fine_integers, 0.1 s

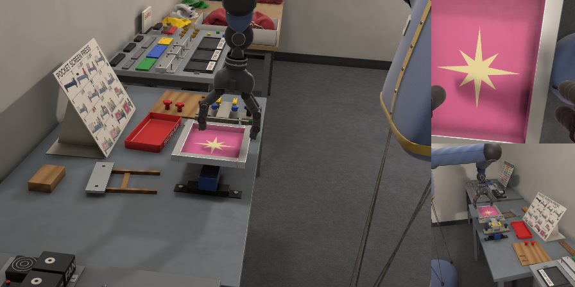R 570 -135 167, 4 0 -100, -100 1 -4, 122, tips 0 -74 177, 15 70 178, -15 70 178. Base. Camera 487 1346 801, 7 -90 -42, -99 -10 5
56952,-13467,16680,-21877,22140,-452,12194,0,-7441,17709,1517,6969,17843,-1517,7037,17849,0,0,0

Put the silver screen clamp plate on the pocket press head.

63201,-11939,16723,-22166,21852,-420,10754,0,-6841,17709,1517,5869,17843,-1517,5937,17849,0,0,0
